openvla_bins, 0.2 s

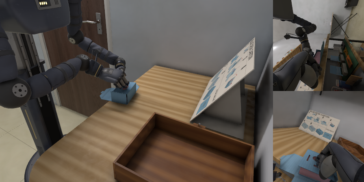R -55 -22 872, 44 64 63, 87 -13 -48, 0, tips 21 44 80, 17 47 124, 7 44 74, -10 40 66, -22 39 60. L -71 -30 1007, 51 77 -39, 51 10 86, 0, tips 21 -44 80, 17 -47 124, 6 -43 74, -10 -40 66, -22 -39 60. Base. Camera 478, 0 -86 -51

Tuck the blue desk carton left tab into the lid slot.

129 130 125 128 128 128 0 128 128 128 128 128 128 128 128 128 128 128 128 128 128 128 128 128 128 128 128 128 0 128 128 128 128 128 128 128 128 128 128 128 128 128 128 128 128 128 128
